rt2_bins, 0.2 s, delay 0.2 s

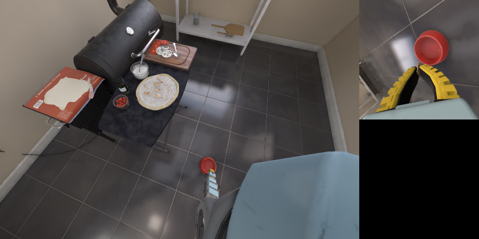R -13 -177 217, -7 -55 -83, 11 83 -55, 2. Base. Camera 239 -58 1386, 13 -40 -91, -95 -31 0

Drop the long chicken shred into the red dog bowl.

0 128 128 119 128 128 128 255 128 128 128
